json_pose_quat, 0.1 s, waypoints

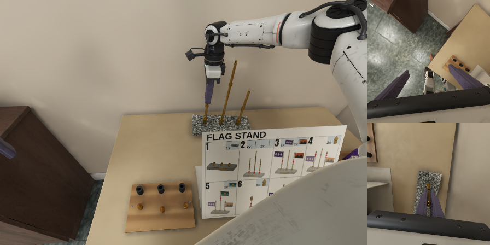R 576 -386 177, 0 0 -100, 87 -49 0, 9. L 399 223 371, 1 -1 -100, 35 -94 1, 128. Base. Head -28 46. Camera 141 -38 603, 61 -33 -72, -47 -88 0
{"right": {"position": [0.576, -0.386, 0.177], "rotation": [0.001, -0.864, -0.503, -0.001], "gripper": 0.009}, "left": {"position": [0.399, 0.223, 0.371], "rotation": [0.003, 0.984, 0.176, 0.003], "gripper": 0.128}, "base": [0.000, 0.000, 0.000], "head": [-0.489, 0.804]}

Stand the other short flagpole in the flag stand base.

{"right": {"position": [0.576, -0.386, 0.170], "rotation": [0.001, -0.865, -0.502, 0.000], "gripper": 0.000}, "left": {"position": [0.399, 0.222, 0.370], "rotation": [0.001, 0.985, 0.170, 0.000]}, "head": [-0.487, 0.803]}
